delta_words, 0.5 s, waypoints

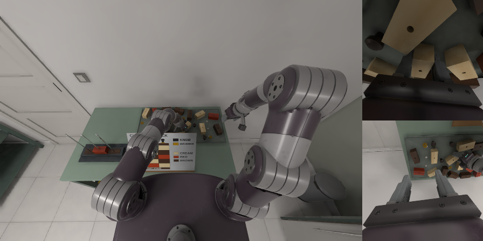R 266 586 430, -5 96 29, -99 0 -16, 56. L 23 904 571, 26 93 26, -71 0 71, 44. Base. Head 0 54. Camera 941, 0 81 58, 100 0 0

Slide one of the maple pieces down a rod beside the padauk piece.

R right 0 close 1 L left 7 up 49 away 1 ccw 1 close 10 B500500500 E501500
